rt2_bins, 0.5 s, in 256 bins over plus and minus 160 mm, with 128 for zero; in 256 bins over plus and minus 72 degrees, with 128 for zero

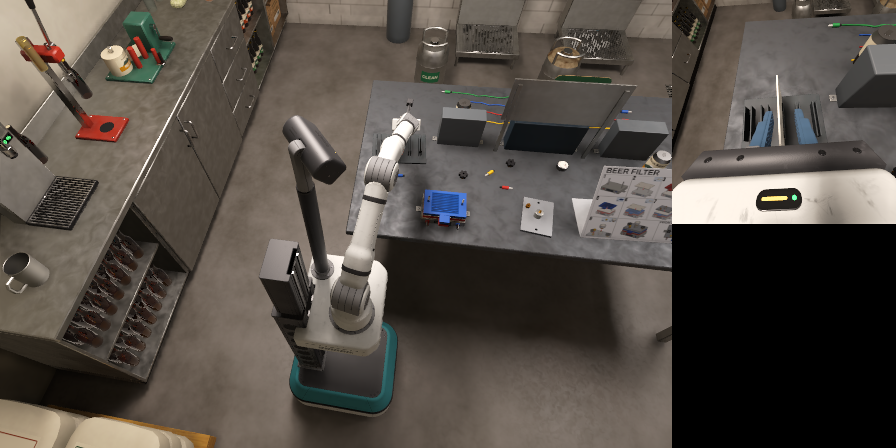R 168 811 195, -6 70 -71, 100 8 0, 30. Base. Camera 181 -501 1493, -14 51 -85, 98 17 -6

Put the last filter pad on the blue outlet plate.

0 117 157 85 128 129 127 185 128 128 128
